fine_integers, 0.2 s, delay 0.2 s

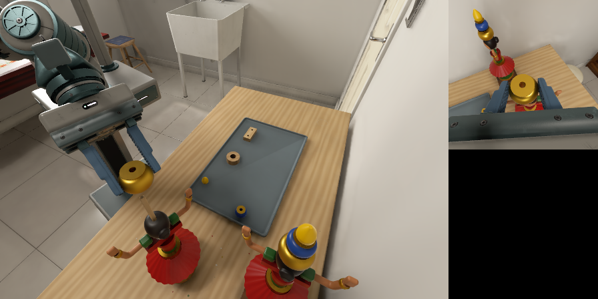R 650 -139 356, 76 -10 -64, -14 -99 -1, 46. Base. Camera 870 -194 596, -46 52 -72, 76 64 -2
64992,-13875,35607,27919,-1963,13065,4642,0,0,0

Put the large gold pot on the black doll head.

66314,-14931,34134,27888,-1950,13113,3643,-2,-2,1
